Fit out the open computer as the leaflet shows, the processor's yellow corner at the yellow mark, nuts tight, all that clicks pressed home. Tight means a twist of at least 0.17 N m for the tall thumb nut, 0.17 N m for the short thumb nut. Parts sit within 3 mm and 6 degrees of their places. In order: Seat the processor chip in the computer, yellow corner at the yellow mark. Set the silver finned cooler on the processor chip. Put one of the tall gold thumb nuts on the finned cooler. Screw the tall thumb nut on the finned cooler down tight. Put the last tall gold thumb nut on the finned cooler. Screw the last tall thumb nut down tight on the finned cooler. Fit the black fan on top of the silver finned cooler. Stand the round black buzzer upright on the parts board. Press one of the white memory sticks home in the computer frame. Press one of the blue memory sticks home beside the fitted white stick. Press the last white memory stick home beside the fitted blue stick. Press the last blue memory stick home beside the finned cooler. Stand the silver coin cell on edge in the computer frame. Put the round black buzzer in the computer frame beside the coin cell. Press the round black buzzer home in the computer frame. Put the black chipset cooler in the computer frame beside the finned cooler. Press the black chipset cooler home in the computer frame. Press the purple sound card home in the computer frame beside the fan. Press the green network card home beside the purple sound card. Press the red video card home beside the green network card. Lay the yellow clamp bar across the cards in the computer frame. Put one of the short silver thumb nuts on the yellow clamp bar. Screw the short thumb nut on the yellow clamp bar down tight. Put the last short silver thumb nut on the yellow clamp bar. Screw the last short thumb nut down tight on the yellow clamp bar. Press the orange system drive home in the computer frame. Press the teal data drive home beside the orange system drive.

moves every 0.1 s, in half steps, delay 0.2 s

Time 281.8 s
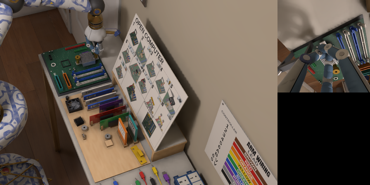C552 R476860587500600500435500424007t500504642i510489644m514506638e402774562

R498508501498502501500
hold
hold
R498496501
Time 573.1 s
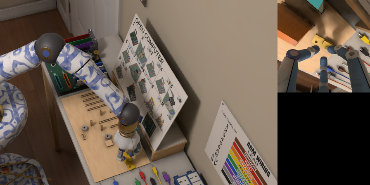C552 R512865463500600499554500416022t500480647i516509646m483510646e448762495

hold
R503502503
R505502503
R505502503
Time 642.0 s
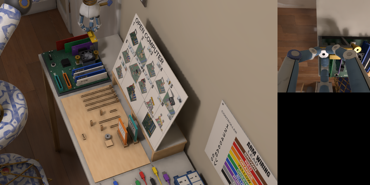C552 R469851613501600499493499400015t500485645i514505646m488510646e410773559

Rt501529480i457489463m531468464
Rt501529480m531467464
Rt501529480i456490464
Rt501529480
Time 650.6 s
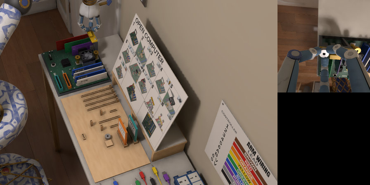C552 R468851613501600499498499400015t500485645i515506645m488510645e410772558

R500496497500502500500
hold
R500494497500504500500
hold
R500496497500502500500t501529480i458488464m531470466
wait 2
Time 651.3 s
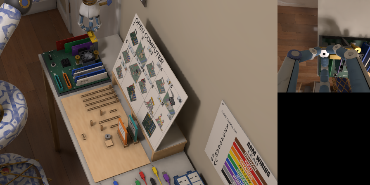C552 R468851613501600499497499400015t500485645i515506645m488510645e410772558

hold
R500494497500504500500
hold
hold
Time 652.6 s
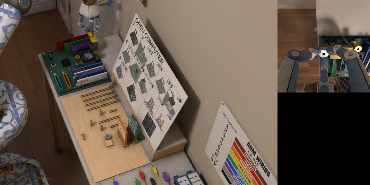C552 R468851613501600499491499400016t500484645i515506646m487510646e410773558

R500498500t500499499m499500499
Rt500500499i501501500m499500499
hold
hold
hold
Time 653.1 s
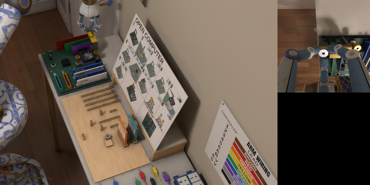C552 R468851613501600499490499401022t500481645i517509646m484511646e410773558

hold
hold
R498502501
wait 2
Rt500501500
hold
R499498498
R499484498
R500468494500498500500t500498500i501501500m498501500
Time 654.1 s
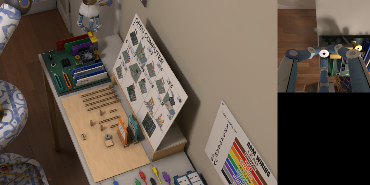C552 R468851613501600499490499401022t500482645i517509646m484511645e410773558

R506456471499484498500i502502500
R513454441499468498500t500496501m496501501
R518472413497456497500t500496501i502502500e483434465
R520494398497448497500i502502500m497500501e484436461
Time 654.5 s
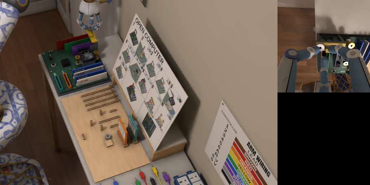C552 R470843607502600499502499400026t500480645i519510646m483512646e408765555

R521506392497444497500t500498501
R522508391496444498500
R522508391495444497500
R522508391495442497500
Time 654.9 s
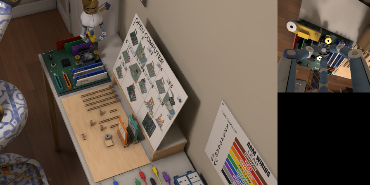C552 R474843584504600499540497408031t500477646i520512646m480511646e407752545

R522508391495442497500
R524508390493444498500
R522508391493444498500
R521508392493444498500
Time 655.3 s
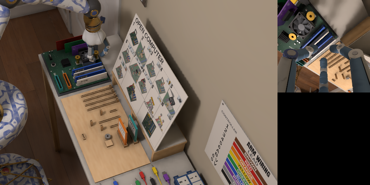C552 R479845561507600498574494433031t500477647i521512646m480511646e409744533

R523508393493444498500
R523508393493444498500
R522508391493444498500
R521508392492444499500
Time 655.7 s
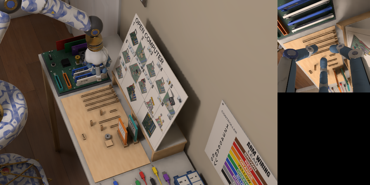C552 R484847538509600497595490469031t500477647i521512646m480511646e413739522

R523508393492444499500
R523510393490444498500
R522508391490444498500
R521510392492446499500
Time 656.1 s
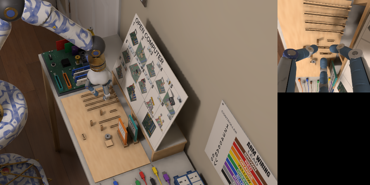C552 R489849515512599496599489511031t500477647i521512646m480511646e418737510

R522520397492448499500
R521534408492452499500
R513550433493464498500
R509560458496478498500
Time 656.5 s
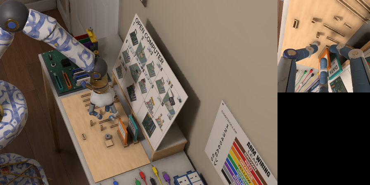C552 R493854493513599495587491548031t500477647i521512646m480511646e424738499

R504552480497488500500
R502538493
R499524498
R499514498
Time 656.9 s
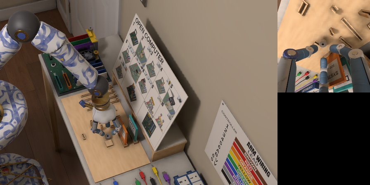C552 R494865487514599494581492557031t500477647i521512646m480511646e431742496

hold
hold
hold
R500510500
R500522500
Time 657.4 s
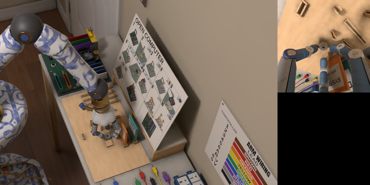C552 R494867487514599494582492557031t500477647i521512646m480511646e432743496

R500526500
R500522500
R500514500
R500510500
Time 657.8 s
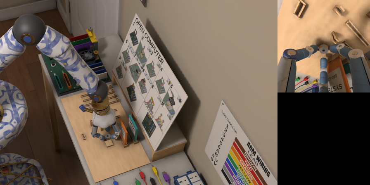C552 R494871487514599494582492557031t500477647i521512646m480511646e435746496

hold
hold
Rt500503500i499499500m502499500
Rt500505500i494496500m504498500
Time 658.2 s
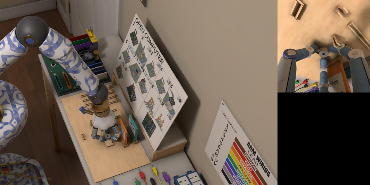C552 R494873487514599494582492557031t500477647i521512646m480511646e435747496

Rt500505500i492495500
Rt500505500i496498500m504498500
Rt500505500i496498500m504498500
Rt500501499i499500499m501499499
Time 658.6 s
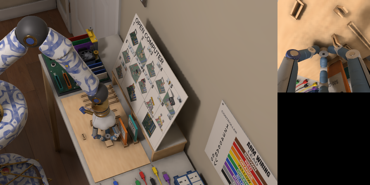C552 R494873487514599494582492557021t500482647i515509647m483510647e435747496

Rt500508496i489493494m511494494
Rt500515491i479488487m520488487
Rt500521488i474485482m525486483
Rt500520489
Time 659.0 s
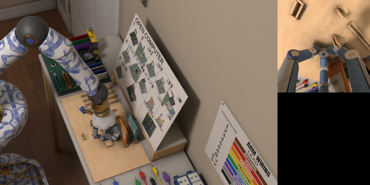C552 R494873487514599494582491557017t500483646i514508646m485509646e435747496

Rt500519490
Ri477486484
hold
R498496501
R498484501
R500466500
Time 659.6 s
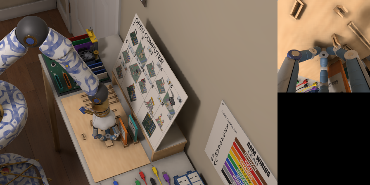C552 R494873487514599494581491557016t500485645i513508645m486509646e435746496

R500436500
R500410506500496500500
R497402524498486501500
R492412546498472504500e448468513
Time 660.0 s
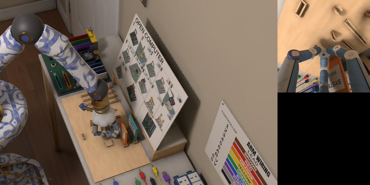C552 R494863487514599495581491558016t500484645i513508645m486509645e428740496

R489440576498454507500
R484468598497440508500
R484488607497436508500
R481496609498434507500
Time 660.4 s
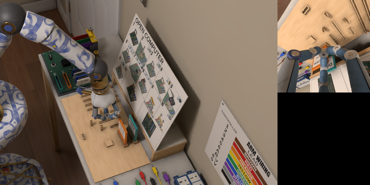C552 R492847499513599497564494576016t500484645i513508645m486509645e419735499

R481498609500432506500
R479500608501432507500
R481500609501434507500
R482498608501434504500
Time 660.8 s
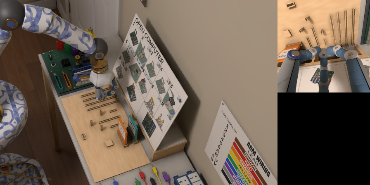C552 R488846522509600500520498598016t500484645i513508645m486509645e420736504

R479498608503434503500
R479498608505434503500
R481500609505432503500
R482500608504432502500
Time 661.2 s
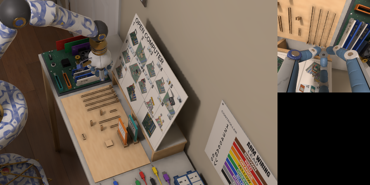C552 R484846546504600503472498596016t500484645i513508645m486509645e423740509

R482500608506434500500
R479498608508434501500i476486483
R479498608508434501500
R481498606510434499500
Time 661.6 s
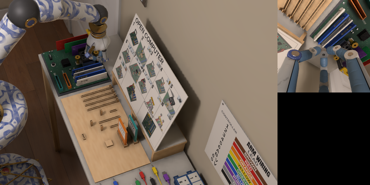C552 R480846569499600507429494570016t500484645i513508645m486509645e429746516

R483500602509438498500
R485500590509446498500
R488506566507460499500
R494512539506476498500
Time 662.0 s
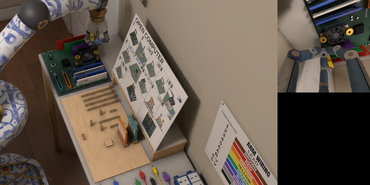C552 R476846591495599511405492530016t500484645i513508645m486509645e434756525

R499512517504490499500
R498508504
hold
hold
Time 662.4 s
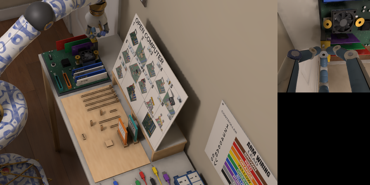C552 R475848599493599513401491514016t500484645i513508645m486509645e435760527

hold
R502504499495500497500
R503506497488500495500
R502510499
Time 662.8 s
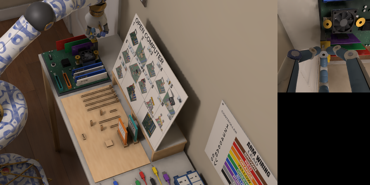C552 R475848599493599513401492514016t500484645i513508645m486509645e435760528

R500512500496500498500
R500510497
R500508500
hold
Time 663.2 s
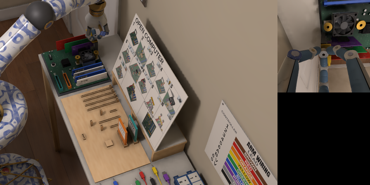C552 R475851598496600507401494515016t500484645i513508645m486509645e435761530

hold
Rt500514493i481489488m518489489
Rt500505498i493496497m507496497
Rt500499500i501500500m499500500
Rt500499500i501500500m499501500
R500504500t500498500i501501500m499501500
Rt500498500i502501500m499501500
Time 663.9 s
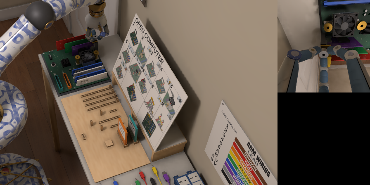C552 R475851598496600507401495515020t500483646i515509646m484510646e435761530

Rt500498500m499501500
hold
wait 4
R500488500
R500478500499500498500
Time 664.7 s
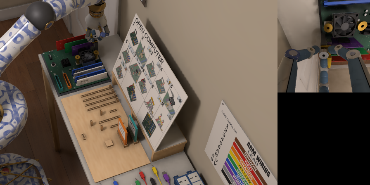C552 R475852598496600507401495515024t500480646i516510646m482511646e435762530

R498476501492500494500t500499500i502501500
R500478503484500490500t500498500m499500500
R500486503i502501500
R500496500495500497500t500498501i502501501m498500501
